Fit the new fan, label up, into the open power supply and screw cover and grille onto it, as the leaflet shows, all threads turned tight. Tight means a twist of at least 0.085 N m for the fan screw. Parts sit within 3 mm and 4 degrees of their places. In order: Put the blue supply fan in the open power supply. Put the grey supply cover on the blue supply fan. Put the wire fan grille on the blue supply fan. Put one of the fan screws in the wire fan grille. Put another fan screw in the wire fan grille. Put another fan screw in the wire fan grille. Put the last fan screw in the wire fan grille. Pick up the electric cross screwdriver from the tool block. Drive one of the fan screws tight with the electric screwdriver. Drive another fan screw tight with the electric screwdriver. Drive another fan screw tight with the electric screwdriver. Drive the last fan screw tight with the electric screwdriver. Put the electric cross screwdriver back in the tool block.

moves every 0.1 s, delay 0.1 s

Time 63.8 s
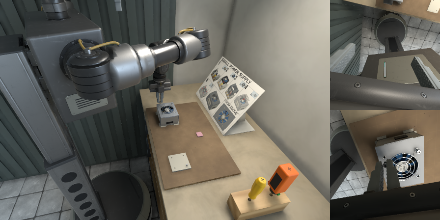C539 R494656457500600500597500523008e528561414 L456537446499600500521500402110e396468485

R500511500
R500508500
R500505500
R500503500
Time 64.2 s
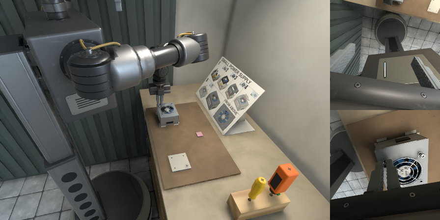C539 R493660457500600500597500523008e528564415 L456537446499600500521500402110e396468485

R500502500
hold
R500501500
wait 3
R499501500
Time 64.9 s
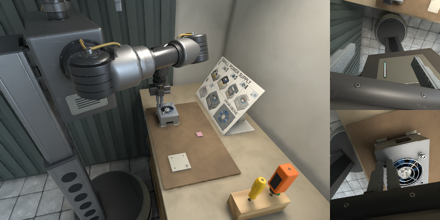C539 R493660457500600500597500523008e528565415 L456537446500600500521500402110e396468485

R499502500
R499503500
R500503500
hold
R500503500
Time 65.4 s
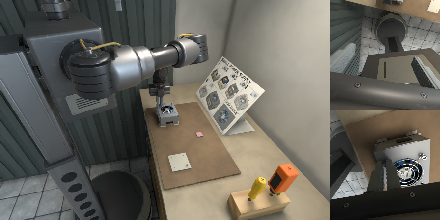C539 R493661457500600500597500523008e528565415 L456537446499600500521500402110e396468485

hold
hold
R500503500500500500514
hold
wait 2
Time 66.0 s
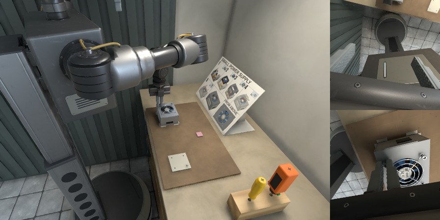C539 R493661457500600500597500523009e527565415 L456537446500600500521500402110e396468485

hold
hold
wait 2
R502492498
R503484494
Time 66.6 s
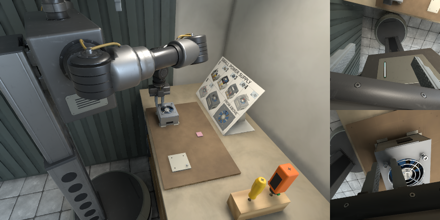C539 R493661457500600500597500523022e527566415 L456537446500600500521500402110e396468485

R507483483e512483487
R510489470
R515496457
R518501450
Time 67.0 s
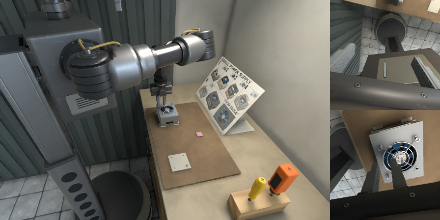C539 R496656448500600500597500523022e532560410 L456537446500600500521500402110e396468485

R520504446
R520504445
R519504446
R519504446
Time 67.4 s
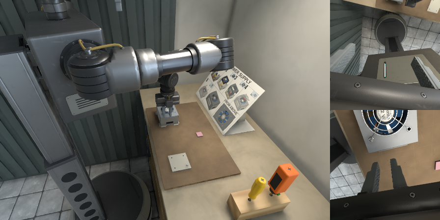C539 R505657426500600500597500523022e543561392 L456537446499600500521500402110e396468485

R519504447e516501446
R519504447e513499444
R519504447e510498441
R519503446e505501436
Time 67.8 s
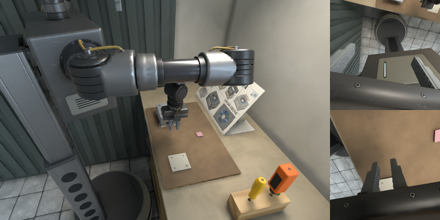C539 R513659404500600500597500523022e551561369 L456537446499600500521500402110e396468485

R519503446e501502431
R519504447e495501432
R518508449
R517512455
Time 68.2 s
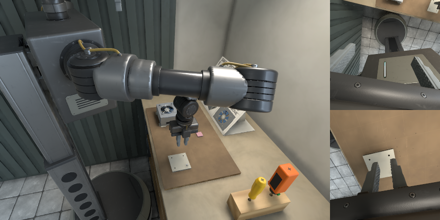C539 R522660381500600500597500523022e551562340 L456537446499600500521500402110e396468485

R512520467
R508526479
R503527491
R502523497
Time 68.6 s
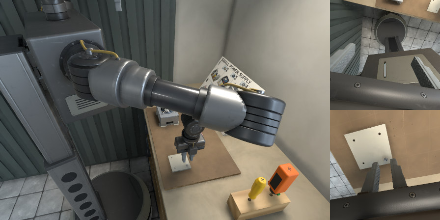C539 R526669369500600500597500523022e547567322 L456537446500600500521500402110e396468485

R500516500
R500510500
R500505500
hold
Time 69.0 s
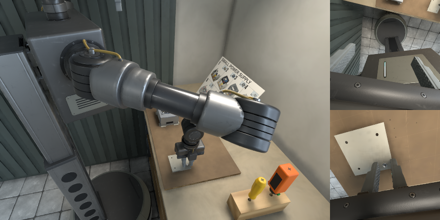C539 R526676368500600500597500523022e546572322 L456537446499600500521500402110e396468485

hold
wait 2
R499500500500500500485
hold
hold
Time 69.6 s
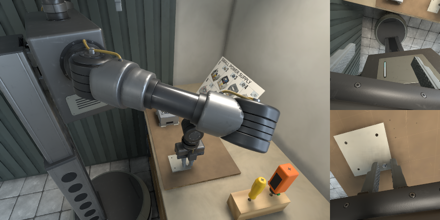C539 R526676369500600500597500523021e546572322 L456537446499600500521500402110e396468485

hold
R500498500
R500490500500500500497
R500480502e502485500
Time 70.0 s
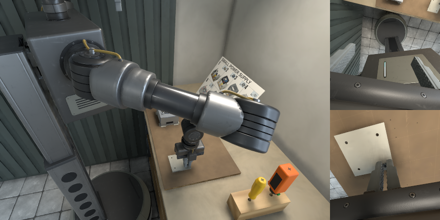C539 R526676368500600500597500523008e546572322 L456537446499600500521500402110e396468485

R499472508e505479507
R497470517
R495474531
R494480544
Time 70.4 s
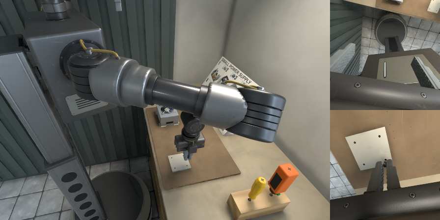C539 R526666372500600500597500522008e548565324 L456537446499600500521500402110e396468485

R494483551
R493484553
R492486552e503488560
R491489552e499490558
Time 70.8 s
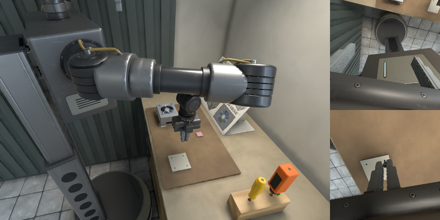C539 R523658392500600500597500523008e552560347 L456537446499600500521500402110e396468485

R492491553e495492556
R493494554
R493497554
R492500553
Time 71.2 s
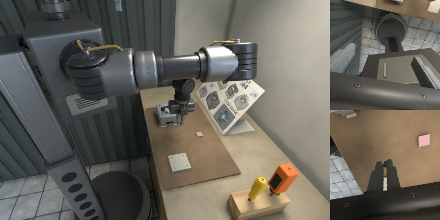C539 R520654414500600500597500523008e550556370 L456537446500600500521500402110e396468485

R492501549
R494501543
R495500534
R496500526
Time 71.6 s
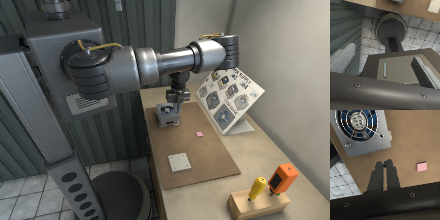C539 R516654435500600499597500523008e545558389 L456537446499600500521500402110e396468485

R498500516
R499500509
R500500505
R500500504
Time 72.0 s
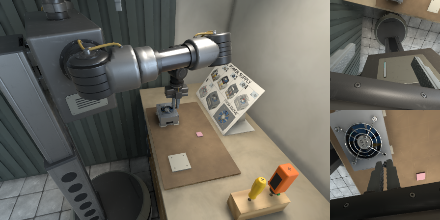C539 R515654443500600500597500523008e542558395 L456537446499600500521500402110e396468485

hold
R499500501
hold
hold
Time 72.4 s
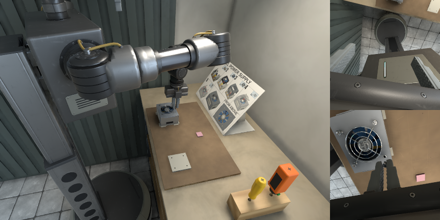C539 R515654444500600500597500523008e541558396 L456537446499600500521500402110e396468485

R500505500
R500510500
R499512500
R500510500
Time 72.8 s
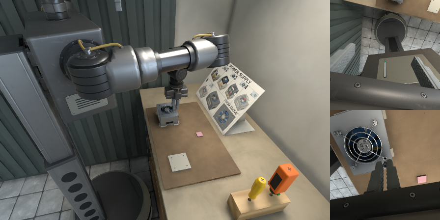C539 R515657444500600500597500523008e541560396 L456537446499600500521500402110e396468485

R500508500
R500506500
hold
R500502500
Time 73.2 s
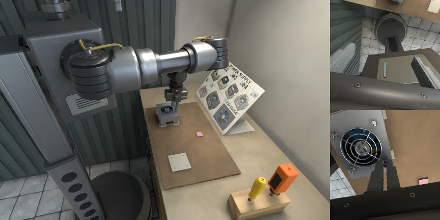C539 R515660444500600500597500523008e541563397 L456537446499600500521500402110e396468485

hold
hold
hold
R500501500
R500502500
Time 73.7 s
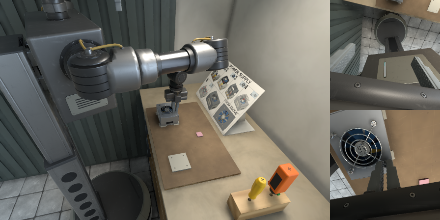C539 R515660444500600500597500523008e541563397 L456537446499600500521500402110e396468485

R500503500
R500502500
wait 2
R500502500500500500514
hold
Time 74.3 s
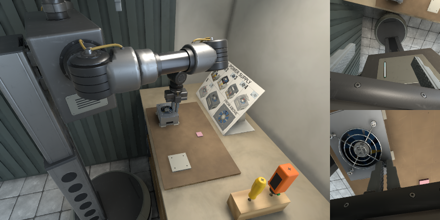C539 R515661444500600500597500523008e541564397 L456537446500600500521500402110e396468485

hold
R500500500
hold
hold
R500490499
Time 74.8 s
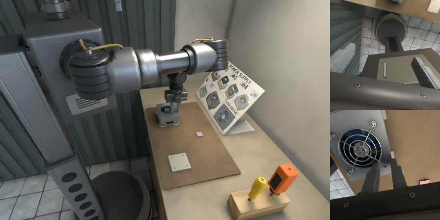C539 R515662444500600500597500523022e541564397 L456537446499600500521500402110e396468485

R502480497500501500503e503481497
R507474490500504500500e506477488
R513475480499507500507
R522478469499511500500
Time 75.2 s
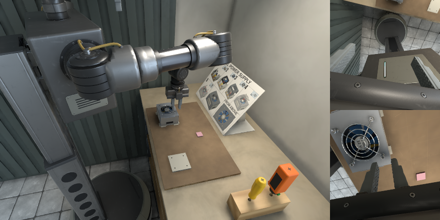C539 R517654441500600500598500519029e542558395 L456537446500600500521500402110e396468485

R528482461498514501504
R531484456498516501500
R531484456498516501504e512485452
R530484457498515501500e507478456
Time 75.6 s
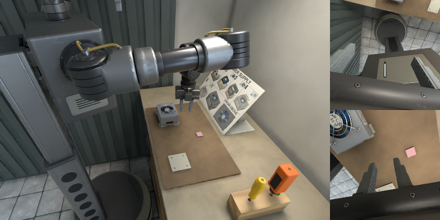C539 R529646425499600498600501499037e548552378 L456537446499600500521500402110e396468485

R530484457498515501505e504477455
R530484457498516501500e502484454
R530483456498516500504e501489452
R531484456498515500500e498490456
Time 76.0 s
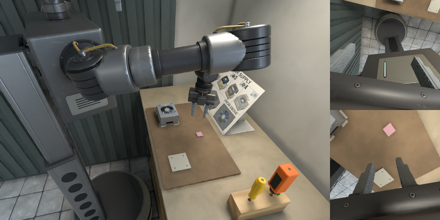C539 R541639407497600496597502476046e551544358 L456537446500600500521500402110e396468485

R531485457498515501505
R531485457498516501500
R530484458498516500504e493490464
R530484457498515500500e491487468
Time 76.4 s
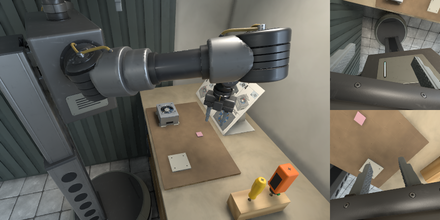C539 R555633389495600495589502455055e550541339 L456537446499600500521500402110e396468485

R530484458498515501504e491490470
R530484458498515501500e492495474
R531484457497516500505e492490481
R531487456497516500500e492490484
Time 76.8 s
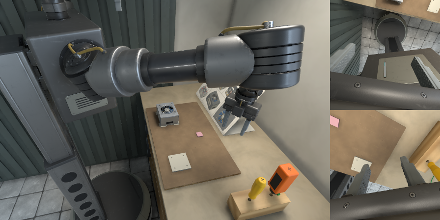C539 R568626371493600494577502436064e546537326 L456537446500600500521500402110e396468485

R530488457498516500500e494495487
R530491457498518501500e496500490
R531493456498521501500e499502496
R531496457498522502500
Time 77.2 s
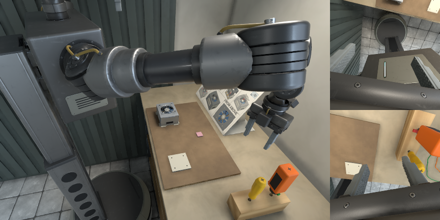C539 R581621353489599493558501418064e543534320 L456537446500600500521500402110e396468485

R530498459498521502500
R527499464499519501500
R522500470499516501500
R516500478499511501500
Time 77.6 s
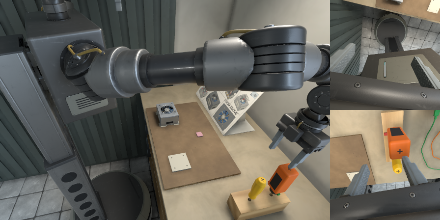C539 R592620336485599496531501405064e545537323 L456537446499600500521500402110e396468485

R512500485498508500500
R506500493
R502500498
R500499500500500500500
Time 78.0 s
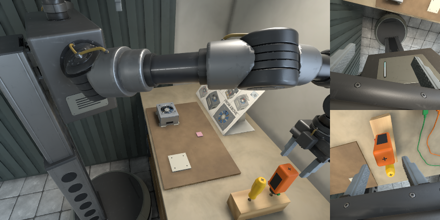C539 R597620331484599496522500402064e547540329 L456537446499600500521500402110e396468485

hold
R500500500
R500502500
R498510500
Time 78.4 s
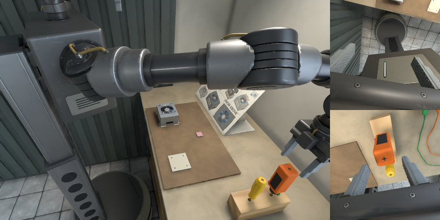C539 R597620331484599496522500402064e548540329 L456537446499600500521500402110e396468485

R495519500
R496528499
R498534499
R499536500
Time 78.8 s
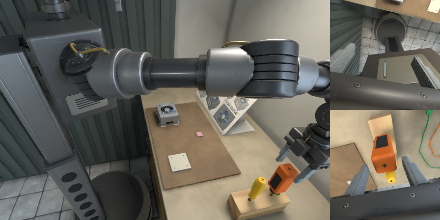C539 R595629331484599496522500402064e547544326 L456537446500600500521500402110e396468485

R500534500
R501526500
R500519500
R499510501
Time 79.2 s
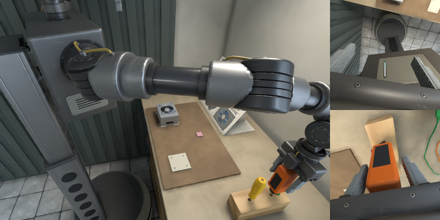C539 R596642330484599496522500402064e549552327 L456537446499600500521500402110e396468485

R499503500
hold
hold
R500500500500500500466
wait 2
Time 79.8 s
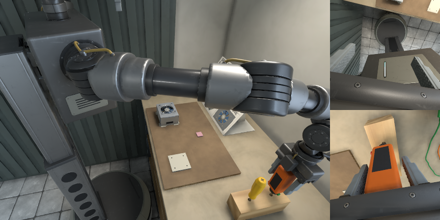C539 R595644330484599496522500402064e549553326 L456537446499600500521500402110e396468485

hold
hold
hold
hold
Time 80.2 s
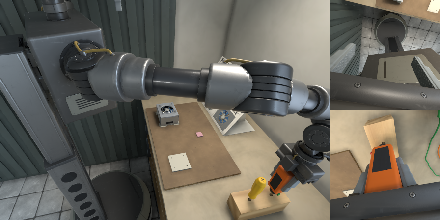C539 R595644330484599496522500402042e549553326 L456537446499600500521500402110e396468485

hold
R500489501
R500477500
R500465500
R500457500
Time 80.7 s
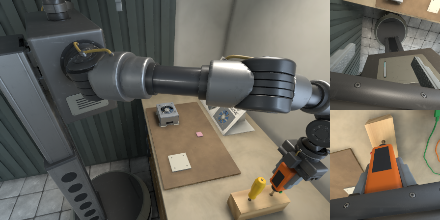C539 R596638330484599497522500402042e548551326 L456537446499600500521500402110e396468485

R499453502
R496456506
R486468520500500501500
R475480534
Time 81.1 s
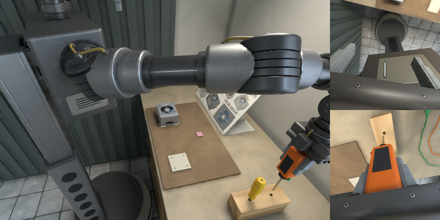C539 R595621332484599496522500402042e547541326 L456537446499600500521500402110e396468485

R469487542
R468489545e493483493
R467493546e495484499
R467496546e498490503
